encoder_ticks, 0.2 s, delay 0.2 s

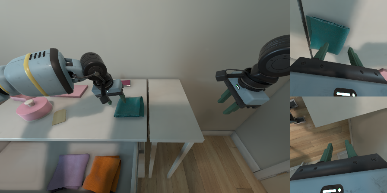R joints 148 61 -107 116 95 -84 -36, 496 -302 946, 19 1 -98, 98 -2 19, 40. L joints 129 35 -96 96 -91 73 62, 585 135 883, 21 -15 -97, 1 99 -15, 62. Torso joints 335. Base. Head 0 42. Camera 221 0 1242, 74 0 -67, 0 -100 0
3733,2743,833,3363,3133,1097,1639,40,3511,2446,953,3139,1009,2884,2756,62,335,0,0,2048,2047,2526

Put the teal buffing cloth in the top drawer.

3734,2742,833,3363,3133,1097,1639,40,3505,2439,936,3129,1004,2866,2754,62,335,0,0,2048,2047,2527
